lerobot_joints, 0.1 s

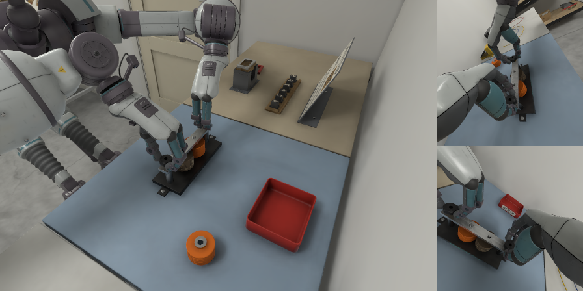R joints 133 46 -85 123 64 -86 74, 702 -92 948, -1 -1 -100, 100 4 -1, 23, tips 21 36 153, 34 80 155, 9 79 155. L joints 119 49 -69 110 96 -71 -8, 704 90 948, -1 1 -100, -37 93 2, 22, tips 21 -36 153, 34 -79 154, 9 -78 154. Torso joints 271. Base. Camera 1019 -399 1373, -36 65 -67, 87 49 0
{"right_j1.pos": 133.0, "right_j2.pos": 46.4, "right_j3.pos": -84.8, "right_j4.pos": 122.6, "right_j5.pos": 63.7, "right_j6.pos": -86.4, "right_j7.pos": 73.8, "right_grip.pos": 19, "right_thumb_x.pos": 21.5, "right_thumb_y.pos": 36.4, "right_thumb_z.pos": 153.2, "right_index_x.pos": 33.6, "right_index_y.pos": 80.4, "right_index_z.pos": 154.6, "right_middle_x.pos": 9.0, "right_middle_y.pos": 78.8, "right_middle_z.pos": 154.6, "left_j1.pos": 119.0, "left_j2.pos": 49.0, "left_j3.pos": -68.5, "left_j4.pos": 109.7, "left_j5.pos": 96.0, "left_j6.pos": -70.8, "left_j7.pos": -8.3, "left_grip.pos": 19, "left_thumb_x.pos": 20.9, "left_thumb_y.pos": -35.8, "left_thumb_z.pos": 152.8, "left_index_x.pos": 34.1, "left_index_y.pos": -78.7, "left_index_z.pos": 154.2, "left_middle_x.pos": 8.6, "left_middle_y.pos": -78.5, "left_middle_z.pos": 154.0, "t1.pos": 270.9, "forward.pos": 0.0, "left.pos": 0.0, "turn_left.pos": 0.0}

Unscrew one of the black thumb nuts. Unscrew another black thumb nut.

{"right_j1.pos": 130.4, "right_j2.pos": 50.9, "right_j3.pos": -82.0, "right_j4.pos": 121.3, "right_j5.pos": 70.2, "right_j6.pos": -73.0, "right_j7.pos": 49.8, "right_grip.pos": 7, "right_thumb_x.pos": 22.4, "right_thumb_y.pos": 53.5, "right_thumb_z.pos": 148.2, "right_index_x.pos": 32.6, "right_index_y.pos": 71.6, "right_index_z.pos": 151.7, "right_middle_x.pos": 8.9, "right_middle_y.pos": 70.7, "right_middle_z.pos": 151.7, "left_j1.pos": 120.8, "left_j2.pos": 50.7, "left_j3.pos": -70.8, "left_j4.pos": 116.2, "left_j5.pos": 81.8, "left_j6.pos": -69.8, "left_j7.pos": 18.7, "left_grip.pos": 6, "left_thumb_x.pos": 23.2, "left_thumb_y.pos": -51.0, "left_thumb_z.pos": 148.7, "left_index_x.pos": 33.0, "left_index_y.pos": -70.6, "left_index_z.pos": 152.3, "left_middle_x.pos": 8.2, "left_middle_y.pos": -71.4, "left_middle_z.pos": 151.1, "t1.pos": 271.3, "forward.pos": 0.1, "left.pos": 0.1, "turn_left.pos": 0.0}
